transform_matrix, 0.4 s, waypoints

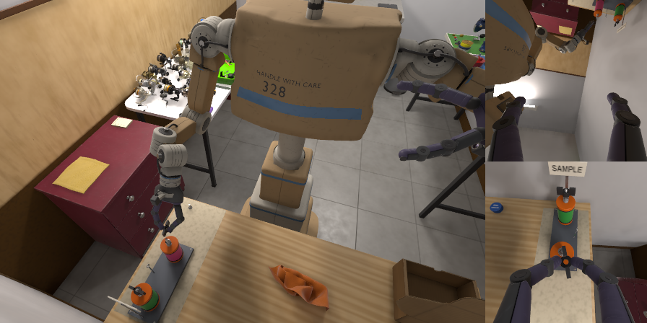R 445 -293 170, 56 1 -83, 2 -100 0, 13, tips 0 -15 145, 0 15 146. L 303 208 622, 1 -98 -21, 98 6 -21, 126, tips 0 75 146, 0 -74 147. Base. Camera 699 65 886, -62 -23 -75, -34 94 -2
right matrix: 0.830 0.020 0.557 0.445 0.017 -1.000 0.010 -0.293 0.558 0.001 -0.830 0.170; gripper: 0.013; thumb: 0.000 -0.015 0.145; index: 0.000 0.015 0.146
left matrix: -0.221 0.975 0.013 0.303 0.203 0.059 -0.977 0.208 -0.954 -0.213 -0.211 0.622; gripper: 0.126; thumb: 0.000 0.075 0.146; index: 0.000 -0.074 0.147
base: 0.000 0.000 0.000

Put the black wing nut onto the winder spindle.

right matrix: 0.832 0.014 0.554 0.468 0.014 -1.000 0.005 -0.280 0.554 0.004 -0.833 0.170; gripper: 0.001; thumb: 0.000 0.005 0.136; index: 0.000 -0.015 0.130
left matrix: -0.220 0.975 0.013 0.303 0.204 0.059 -0.977 0.208 -0.954 -0.212 -0.212 0.622
base: 0.000 0.001 0.000
